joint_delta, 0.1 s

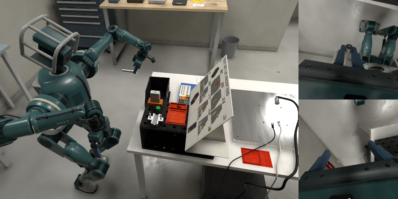R joints -15 127 28 113 127 -84 36, 369 -307 268, 0 0 -100, 0 100 0, 110. L joints 130 69 -127 108 -64 107 33, 330 364 183, -40 2 -92, -5 -100 0, 19. Torso joints 255. Base. Camera 707 -788 1022, -18 71 -68, 98 21 -4

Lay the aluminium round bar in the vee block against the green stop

L496483507485526489549489 B500500500
